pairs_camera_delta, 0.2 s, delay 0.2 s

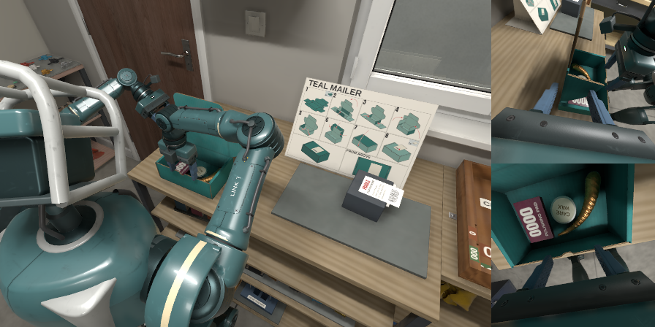R -205 27 871, 2 73 68, 88 31 -36, 79. L -256 -143 939, 70 70 15, -47 61 -64, 56. Base. Camera 701, -2 -73 -69

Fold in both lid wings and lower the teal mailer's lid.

R: position x=+1 y=+10 z=+8 rotation rx=-0.5 ry=-0.1 rz=+0.0 grip=+1 | L: position x=+24 y=-2 z=-4 rotation rx=-0.1 ry=+0.1 rz=-0.1 grip=-27 | base forward=+0 left=+0 turn_left=+0.0
